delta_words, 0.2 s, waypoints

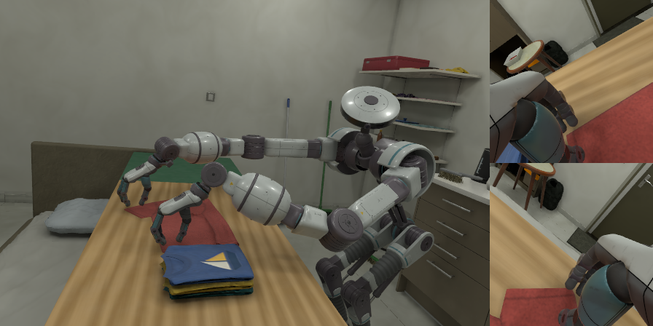R -395 512 1305, -2 100 -1, -93 -2 -37, 33, tips 21 31 153, 30 84 154, 6 84 155. L -184 508 1016, -2 100 -1, 93 2 36, 32, tips 21 -32 153, 30 -85 155, 6 -85 154. Base. Camera 551, 3 22 97, 99 -11 0

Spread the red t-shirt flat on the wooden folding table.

R right 1 down 12 near 1 tipaway 0t500500500i500500500m500501500 L right 3 down 14 away 1 tipaway 0 close 1t500500500i500500500m500499500 B500500500
